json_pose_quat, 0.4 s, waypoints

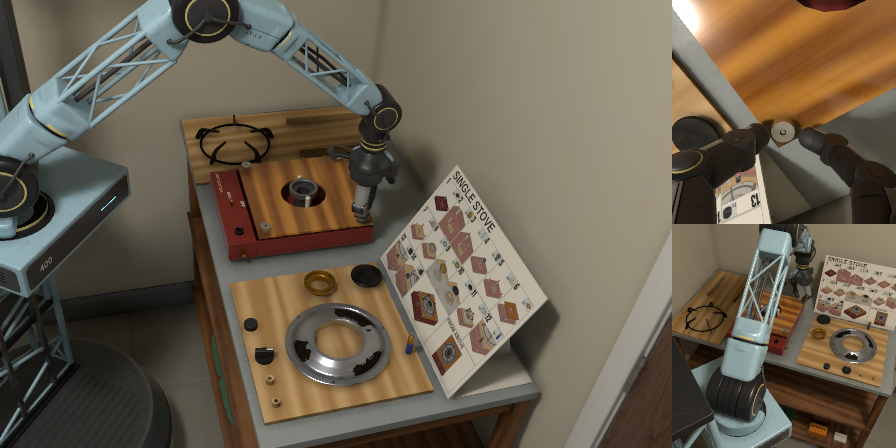R 642 491 106, 0 0 -100, -4 100 0, 27, tips 0 -26 175, 30 124 158, 0 24 178, -30 122 159. Base. Camera 999 -851 1247, -23 72 -65, 93 37 8
{"arm": {"position": [0.642, 0.491, 0.106], "rotation": [0.002, -0.021, 1.000, -0.002], "gripper": 0.027, "thumb": [0.000, -0.026, 0.175], "index": [0.030, 0.124, 0.158], "middle": [0.000, 0.024, 0.178], "ring": [-0.030, 0.122, 0.159]}, "base": [0.000, 0.000, 0.000]}

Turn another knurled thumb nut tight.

{"arm": {"rotation": [0.002, -0.131, 0.991, -0.002], "index": [0.030, 0.125, 0.157], "middle": [0.000, 0.025, 0.178], "ring": [-0.030, 0.124, 0.157]}}
